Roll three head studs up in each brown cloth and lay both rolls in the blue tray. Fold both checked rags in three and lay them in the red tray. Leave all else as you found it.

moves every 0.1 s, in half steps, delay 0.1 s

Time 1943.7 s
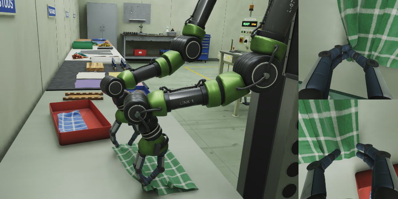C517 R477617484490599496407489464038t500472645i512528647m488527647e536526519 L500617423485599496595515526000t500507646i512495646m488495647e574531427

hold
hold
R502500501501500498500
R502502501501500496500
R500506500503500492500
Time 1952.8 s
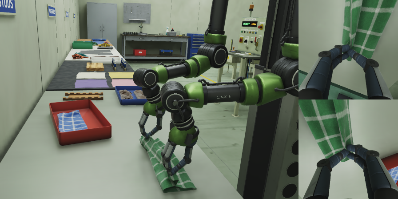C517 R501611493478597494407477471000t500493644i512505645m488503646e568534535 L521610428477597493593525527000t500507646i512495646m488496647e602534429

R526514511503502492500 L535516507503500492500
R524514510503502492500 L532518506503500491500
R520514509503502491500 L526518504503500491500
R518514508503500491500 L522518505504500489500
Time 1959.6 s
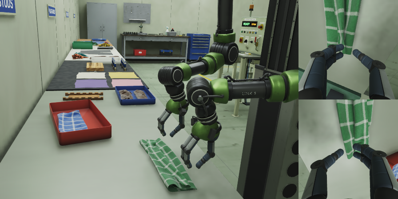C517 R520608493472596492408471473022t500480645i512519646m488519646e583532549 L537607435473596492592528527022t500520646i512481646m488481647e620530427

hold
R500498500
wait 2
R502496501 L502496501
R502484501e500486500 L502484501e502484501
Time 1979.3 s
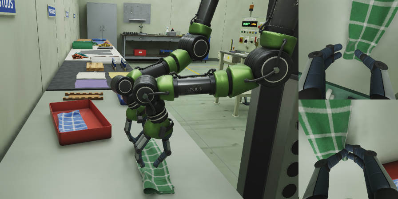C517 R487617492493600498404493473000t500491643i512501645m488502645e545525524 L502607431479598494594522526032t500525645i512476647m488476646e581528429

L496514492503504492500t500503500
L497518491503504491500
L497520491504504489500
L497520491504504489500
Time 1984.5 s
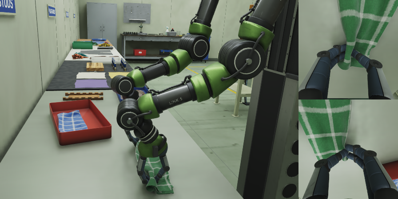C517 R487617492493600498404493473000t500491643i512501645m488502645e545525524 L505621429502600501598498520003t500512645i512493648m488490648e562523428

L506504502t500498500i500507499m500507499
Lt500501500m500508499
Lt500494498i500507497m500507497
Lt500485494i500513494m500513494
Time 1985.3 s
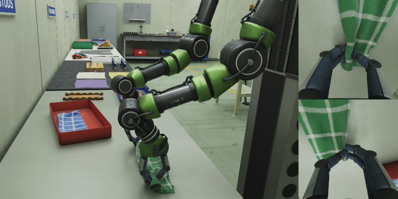C517 R487617492493600498404493473000t500491643i512501645m488502645e545525524 L505621429502600501598498520000t500511645i512495648m488493647e563523428

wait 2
L504500499
R502498501 L504498499499500502500
R502496501499502502500 L504494501499498504500
R504492501 L504488501500498506500
R506488500499502504500 L502484501499498508500
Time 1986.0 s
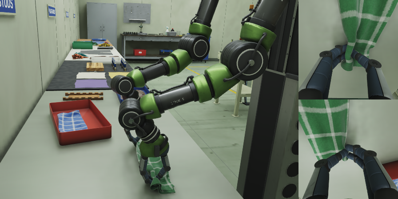C517 R487616492493600498404492473000t500491643i512501645m488502645e545525524 L506620429501600500598499520000t500511645i512495648m488493647e564524428

R508486501499500504500 L504480501499498508500
R508484501497500508500 L504478501497498509500
R508482503497500509500 L506478502497498509500
R509478503496502511500 L508476503496500513500
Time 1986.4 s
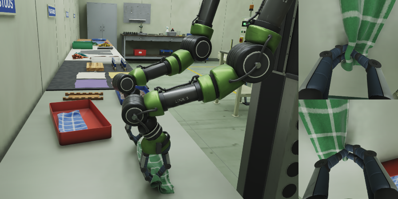C517 R488615492490600498404490474000t500491643i512501645m488502645e548526525 L506618429497600500598503521000t500510645i512496647m488493647e569525428

R513474504496502513500 L508474503497500516500
R516470503495502515500 L511470504497500516500
R518466504496502518500 L511468504497500516500
R517464506496502518500 L511468504497500516500
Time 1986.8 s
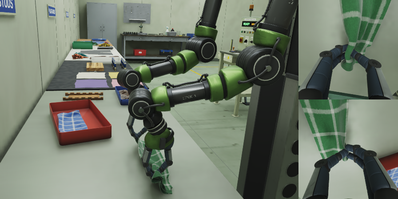C517 R489610493483598495405482475000t500491643i512501645m488502645e557528530 L507613430489599498597512521000t500510645i512496647m488493647e579527429

R515462505496502518500 L509468505496500518500
R511464506496500518500 L507468504496500518500
R509464505496500518500 L507466504496500518500
R508464507496502518500 L505464504496500518500
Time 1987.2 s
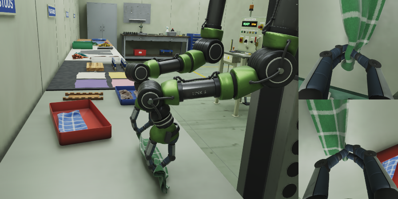C517 R491605493475597494406474476000t500491643i512501645m488502645e563529533 L508609430481598496596520521000t500510645i512496647m488493647e585528429

R508464507494502517500 L504464506496500520500
R509462505494502517500 L503464505496500520500
R509462505494502517500 L503462505496500520500
R509462505496502518500 L503462505496500520500
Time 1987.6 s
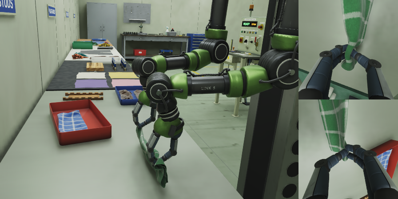C517 R492600494466594492409465478000t500491643i512501645m488502645e569529536 L508604431471596494593529520000t500510645i512496647m488493647e592529429

R506462506496500518500 L503460505496500520500
R504462506496500518500 L503460505496500520500
R503460505496502518500 L503460505496500518500
R501460504497502516500 L501460504497500516500
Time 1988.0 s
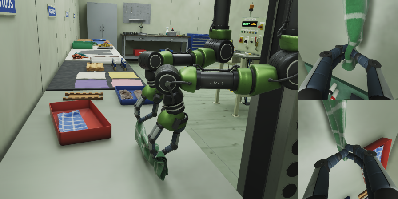C517 R492594495457590490413456479000t500491643i512501645m488502645e575529540 L508598431462592492590539520000t500510645i512496647m488493647e599529429

R501460504498502514500 L499460504498500514500
R497462503498500514500 L495460503498500514500
R493462502496500513500 L491460501498500514500
R489460503496500513500 L489460503498500514500
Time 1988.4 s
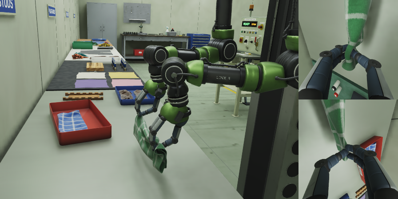C517 R492588495450586489416449481000t500491643i512501645m488502645e579528542 L507591432454588490586547519000t500510645i512496647m488493647e603528429

R487458502498502512500 L485460501498500514500
R482458503498502512500 L483460501498500512500
R480458502498502512500 L480458502496500511500
R477458501498500514500 L479458501496500511500
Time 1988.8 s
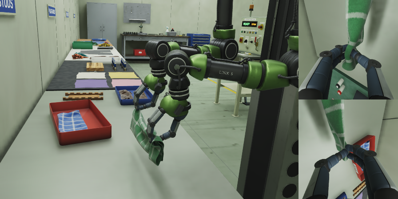C517 R490582495445582488420443482000t500491643i512501645m488502645e581528543 L504585432448585489583553518000t500510645i512496647m488493647e605528428

R475458500498500514500 L475458500496500513500
R472458501498500514500 L473458499498500514500
R470458501496502511500 L473458499498500514500
R475464500496502511500 L475462500498500512500
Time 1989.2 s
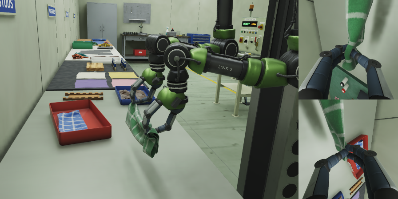C517 R485574496438578486424437483000t500491643i512501645m488502645e580528543 L500578432442581488579559517000t500510645i512496647m488493647e604528428

R479470499 L481470500
L487480500
R496490501
L500496500499500502500
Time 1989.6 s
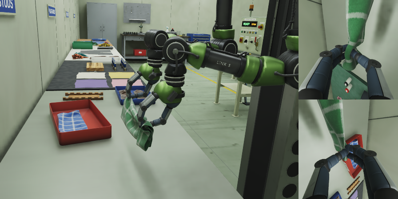C517 R481570495435575486427434484000t500491643i512501645m488502645e579528542 L496574432439578487576563517000t500510645i512496647m488493647e602529428

hold
R502498501
hold
hold
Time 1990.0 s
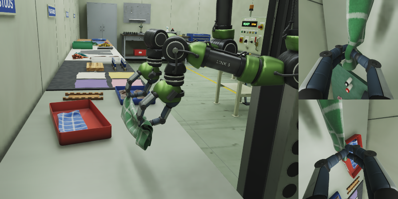C517 R481570495435575486427434484000t500491643i512501645m488502645e579528542 L496574432438578487576563517000t500510645i512496647m488493647e603529428

hold
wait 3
B500499500
B501495501
B501488503
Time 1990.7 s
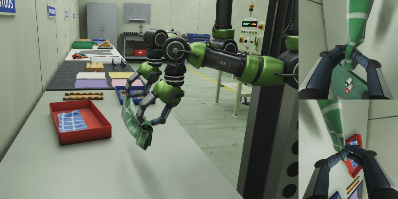C517 R481570496435575486427434484000t500491643i512501645m488502645e579528543 L496574432438578487576563517000t500510645i512496647m488493647e603529429

B502480505
B503473506
B505466508
B506459510
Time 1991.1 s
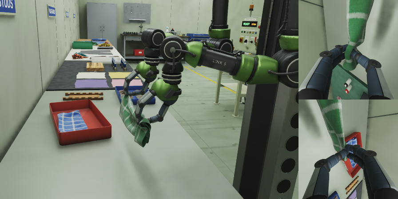C517 R478570502435575485427434483000t500491643i512501645m488502645e576528549 L494574439438578486575563518000t500510645i512496647m488493647e601529435

B506452511
B506447512
B507443513
B508439515
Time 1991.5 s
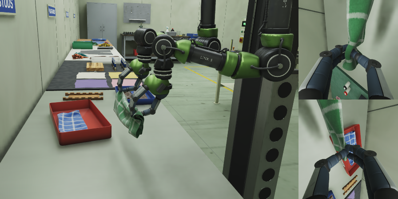C517 R470570517436575483428434481000t500491643i512501645m488502645e567528566 L488574455439578484575563520000t500510645i512496647m488493647e595529454

B509436515
B509433516
B509431516
B509430517
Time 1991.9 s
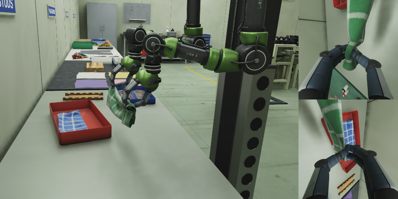C517 R459570537437575480429434478000t500491643i512501645m488502645e554528590 L480574475440578481574563524000t500510645i512496647m488493647e587529478

B509431516
B509432516
B509434516
B509437515
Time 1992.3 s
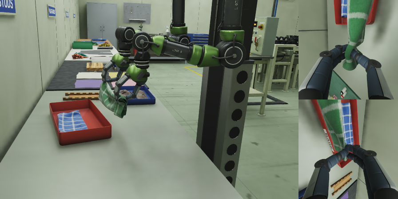C517 R444570560438575476430434474000t500491643i512501645m488502645e534528620 L469573500441578478573563528000t500510645i512496647m488493647e574529512

B508440514
B507444513
B506449512
B506455511
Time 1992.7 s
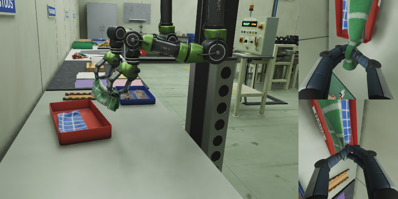C517 R432570577439575474431434471000t500491643i512501645m488502645e520528640 L459574517442578475571563530000t500510645i512496647m488493647e565529533

B505462509
B504468508
B503475506
B502483504
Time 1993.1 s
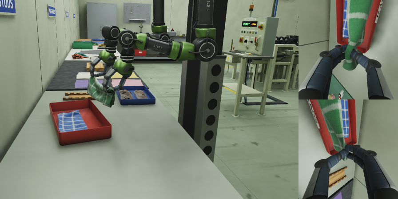C517 R425570586440575472432434470000t500491643i512501645m488502645e512528652 L454574527443578474571563532000t500510645i512496647m488493647e559528546

Ri500487493 B501491502
hold
hold
hold
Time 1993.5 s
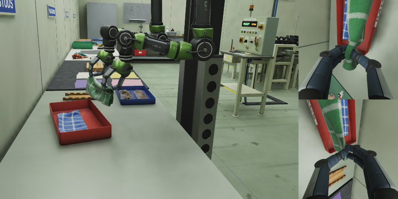C517 R424570587440575472432434469000t500491643i512501645m488502645e510528653 L453574528443578474571563532000t500510645i512496647m488493647e558528548

hold
hold
hold
hold
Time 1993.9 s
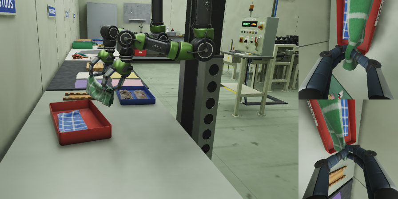C517 R425570587440575472432434469000t500491643i512501645m488502645e511528653 L453574528443578474571563532000t500510645i512496647m488493647e558529547

hold
hold
R499498496 L497498495
R496498494 L492498493
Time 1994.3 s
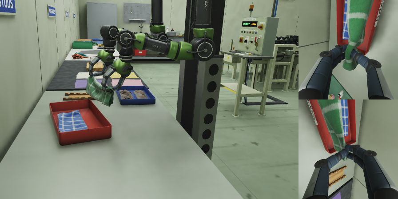C517 R424570587440575472432434469000t500491643i512501645m488502645e510528653 L453574528443578474571563532000t500510645i512496647m488493647e558529547

R489498490500498500500 L483498488501498498500
R484498486 L476498484
R480498483501498498500 L471498480
R481498481 L471498478501498498500
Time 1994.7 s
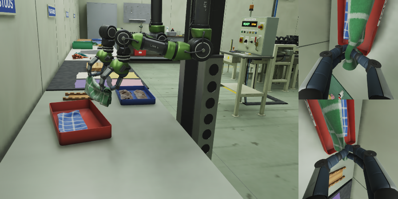C517 R423570585440575472432434469000t500491643i512501645m488502645e509528652 L450573526443578474571562533000t500510645i512496647m488493647e555529547

R484498484 L475498481
R487498487500498500500 L480498485
hold
hold
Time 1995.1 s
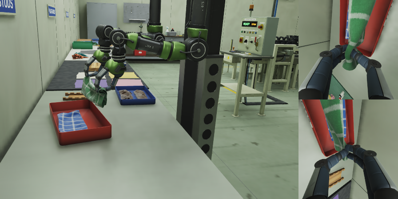C517 R420570583441575472432434468000t500491643i512501645m488502645e506529649 L446574523444579474571562534000t500510645i512496647m488493647e550529546

hold
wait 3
R502502501 L502500501
R502512501e499512497 L502510501e498512499
R502528501e499530497 L502528501e498530499
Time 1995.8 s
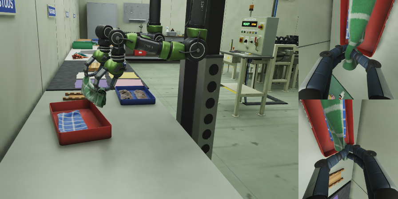C517 R419570582441575472432434468000t500491643i512501645m488502645e505529649 L445574523444579474571562534000t500510645i512496647m488493647e549529546

R502546501e498546499 L502548501e498546499
R502562501e498556499 L502564501e500554500
R502566501e498558499 L502566501e500558500
R502566501e500558500 L502566501e500558500
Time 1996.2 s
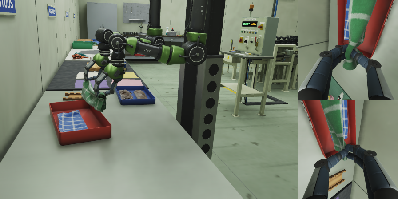C517 R419576583441575472432434468000t500491643i512501645m488502645e505534649 L445580523444579474571562534000t500510645i512496647m488493647e549534546

R502560501e498558499 L502560501e498558499
R502554501e498558499 L502554501e498558499
R502542501e497558497 L502542501e496558499
hold
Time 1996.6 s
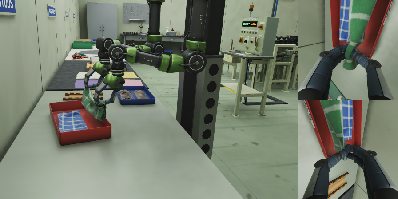C517 R419586582441575472432434468000t500491643i512501645m488502645e505543649 L445590523444579474571562534000t500510645i512496647m488493647e549543546

hold
hold
hold
hold
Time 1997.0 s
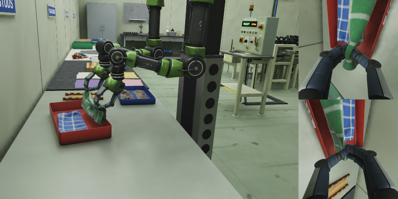C517 R419589582441575472432434468000t500491643i512501645m488502645e505548649 L445593523444579474571562534000t500510645i512496647m488493647e548548546

R502504501503500499500 L502504501501500498500
R502510501503500497500 L502508501501500496500
R500516500504500493500 L502514501504500495500
R499520502505500491500 L500520500504500493500
R497522501505500491500 L500524500505500491500
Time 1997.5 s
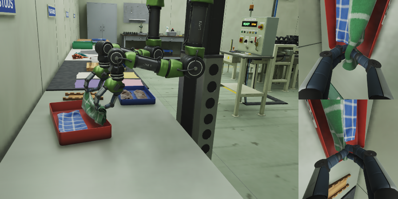C517 R419591582442577473431436467000t500491643i512501645m488502645e504548648 L445594523446580475572560534000t500510645i512496647m488493647e548548546

R497524501506500489500 L500524500503500491500
R496522499506500489500 L500524500503500491500
R496522499506500489500 L499522502505500491500
R494520498506500489500 L497520501505500491500
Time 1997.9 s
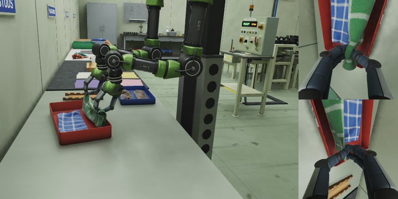C517 R419595582447581476427442465000t500491643i512501645m488502645e501548645 L445599523450584476576555536000t500510645i512496647m488493647e544548546

R492520497504500489500 L498520499505500491500
R487518496504500489500 L494520498503500491500
R482518492503500491500 L491518495503500491500
R475516487505500491500 L487516494503500492500
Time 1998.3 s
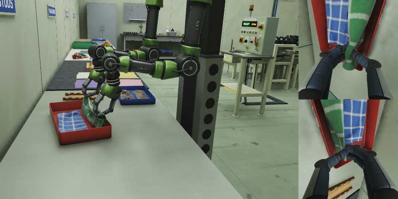C517 R417598582452585477424447463000t500491643i512501645m488502645e498548643 L445602523454586478578551537000t500510645i512496647m488493647e542548545

R471516486505500491500 L484516492504500493500
R467516485505500491500 L482516492504500493500
R467516485505500491500 L478516491504500493500
R467516485505500491500 L480518489503500492500
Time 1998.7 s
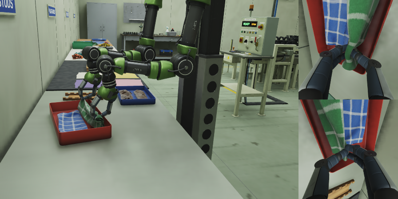C517 R412601579457588480421452462000t500491643i512501645m488502645e490547637 L441605521458589480580546538000t500510645i512496647m488493647e535547543

R468516483503500492500 L478516489503500492500
R467518485503500492500 L478518489504500493500
R467520485503500492500 L477516488505500491500
R467522485505500491500 L478516489505500491500
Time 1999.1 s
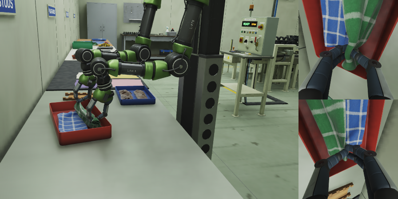C517 R407604577460590481419456461000t500491643i512501645m488502645e485546633 L438608520461590482582543539000t500510645i512496647m488493647e531546542

R469522486505500491500 L478516491505500491500
R475522487505500491500 L480516491503500491500
R478520491505500491500 L482516492503500491500
R482520492505500491500 L484514492503500491500
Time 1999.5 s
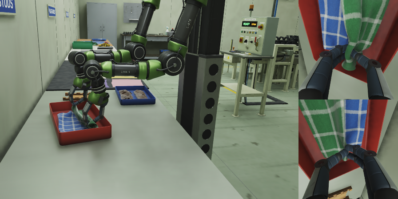C517 R402608575464592484417461460000t500491643i512501645m488502645e478544628 L435610518466593484584537540000t500510645i512496647m488493647e524544540

R482520492506500489500 L485514493504500493500
R485522493504500489500 L487514494504500493500
R487522494504500489500 L489512494504500493500
R491520495503500491500t500516492 L491510495503500492500
